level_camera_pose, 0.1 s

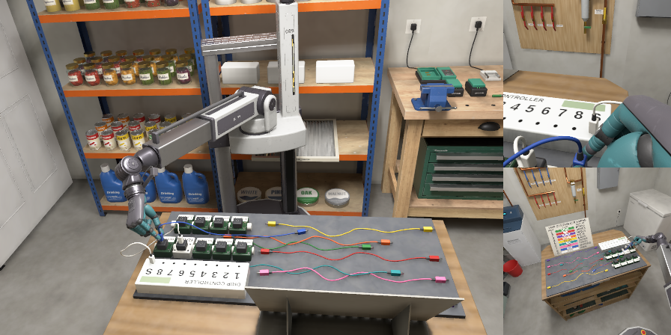R -341 835 962, 57 80 -17, -26 -2 -96, 0, tips 16 40 121, 16 61 122, 7 33 70, -8 29 64, -17 31 56. Base. Camera 925, -4 54 84, 100 7 0
R415709491557580483474498404000t500500500i500500500m500500500r500500500l500500500 B500500500

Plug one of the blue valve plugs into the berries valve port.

R415710491557580483474498404000t505533480i507465484r499501498l500500501
